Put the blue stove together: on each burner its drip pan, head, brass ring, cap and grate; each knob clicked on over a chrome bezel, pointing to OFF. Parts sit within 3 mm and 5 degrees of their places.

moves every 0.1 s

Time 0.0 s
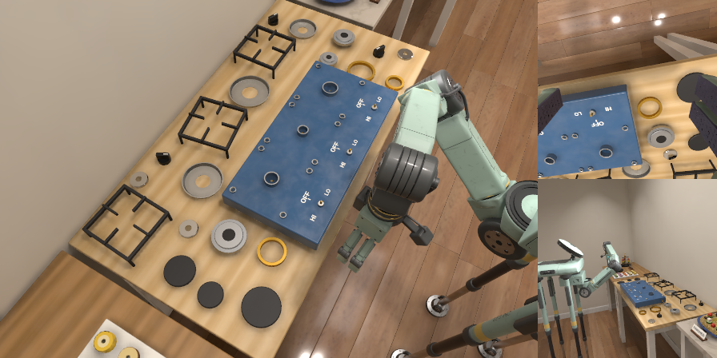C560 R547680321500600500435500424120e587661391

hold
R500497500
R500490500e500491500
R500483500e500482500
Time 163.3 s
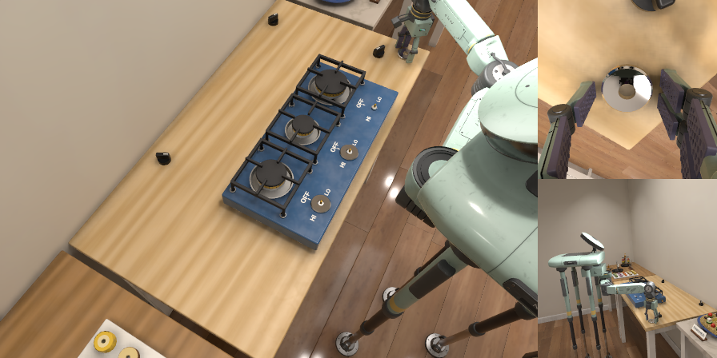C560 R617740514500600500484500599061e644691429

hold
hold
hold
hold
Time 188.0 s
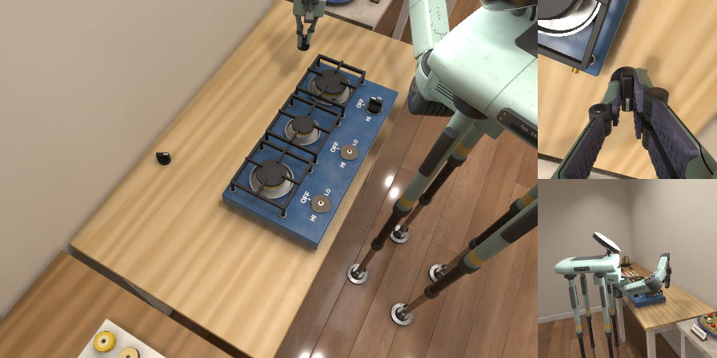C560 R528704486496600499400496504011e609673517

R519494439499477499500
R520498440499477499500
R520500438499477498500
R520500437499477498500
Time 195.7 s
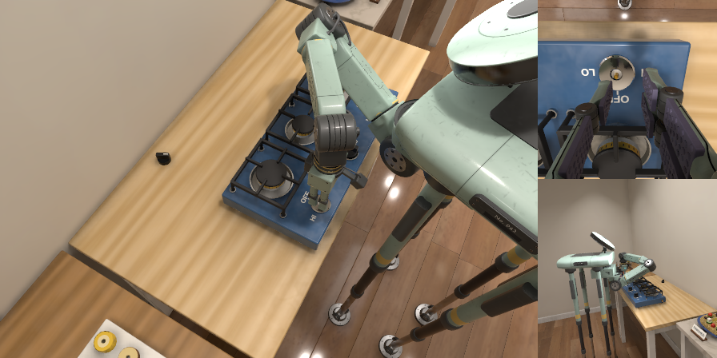C560 R531710359502600500451500413030e532665450

B494517500
B497510500
hold
hold
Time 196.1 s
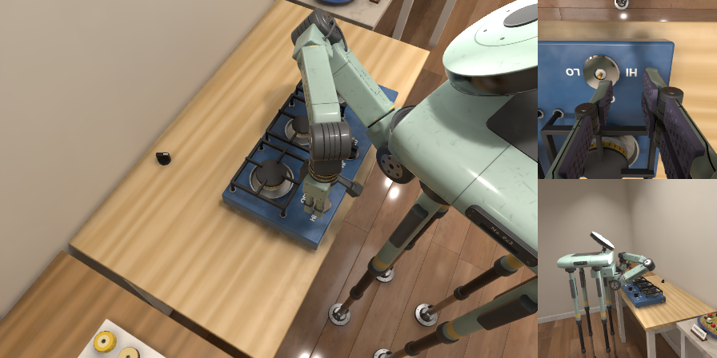C560 R529710356502600500451500413030e529665445

hold
hold
hold
hold
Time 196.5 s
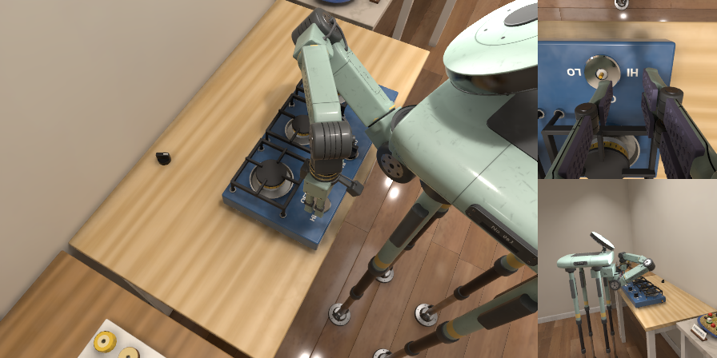C560 R529710356502600499451500413030e529665445

R499496501
R495492502
R485491507500498500500
R473492514500496500500
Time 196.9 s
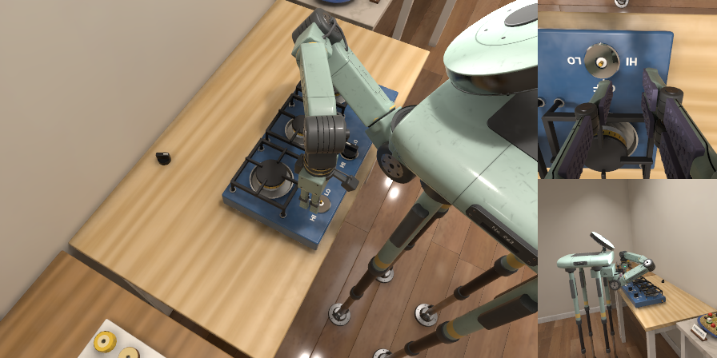C560 R524707358502600499453500412030e529666446

R460495520500494500500
R452499524500493500500
R447500526501493501500e506508510
R445500528501493501500e508500507
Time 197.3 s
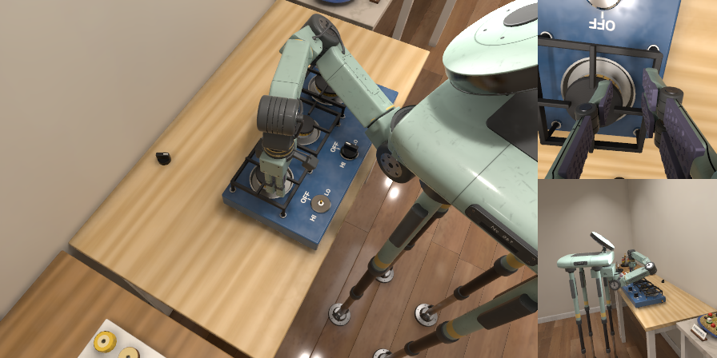C560 R503706369502600499462500407030e530673450

R445500527501493501500e505497503
R446501526500493501500e503495500
R444500528500492502500e498499498
R445501528501492502500
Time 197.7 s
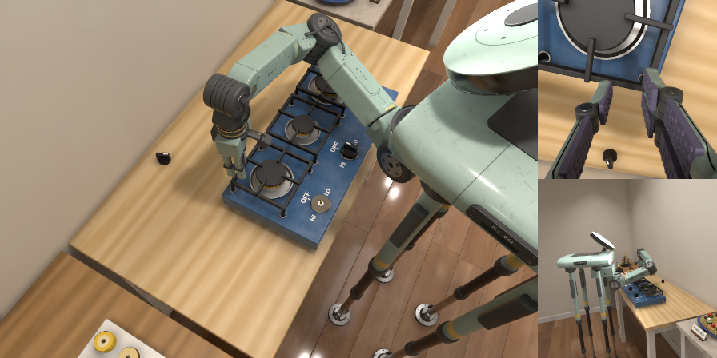C560 R479706381502600499473500404030e530672450

R447506526501493502500
R447512525500493502500e491499491
R449517525500493502500e491498491
R448520526501493502500e485507489
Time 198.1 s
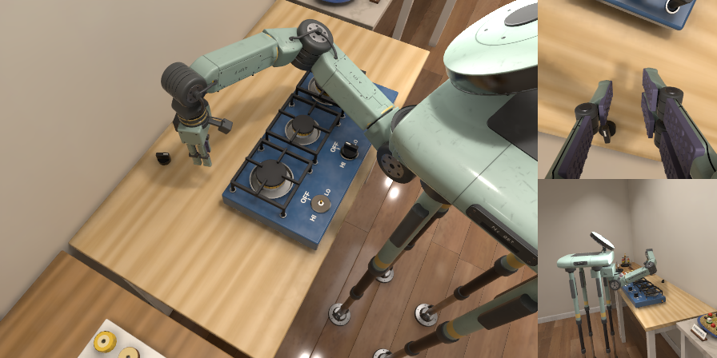C560 R457712392502600499483500401030e525674447

R449523524501493502500e481513487
R449524525501493501500
R452521523500493501500
R455520521500494502500
